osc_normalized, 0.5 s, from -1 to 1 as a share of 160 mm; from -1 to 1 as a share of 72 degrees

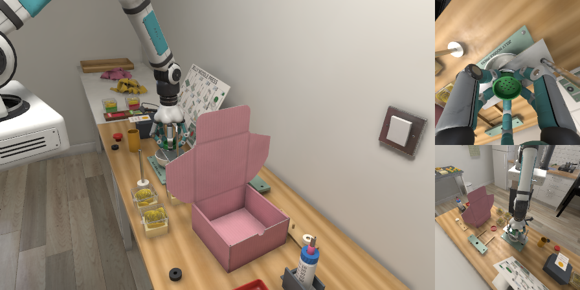R 562 124 106, 0 0 -100, 95 -30 0, 48, tips 0 -33 146, 30 -10 146, 19 25 146, -19 25 145, -31 -10 145. Base. Camera 1 -688 606, 62 63 -46, 72 -69 3

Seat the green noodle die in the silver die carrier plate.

[-0.017, 0.006, 0.001, 0.000, 0.000, 0.000, 0.58, -0.006, 0.006, -0.012, 0.000, 0.000, 0.000, 0.000, 0.000, 0.000, 0.001, 0.003, 0.006, 0.000, 0.000, 0.000, 0.000, 0.000, 0.000]
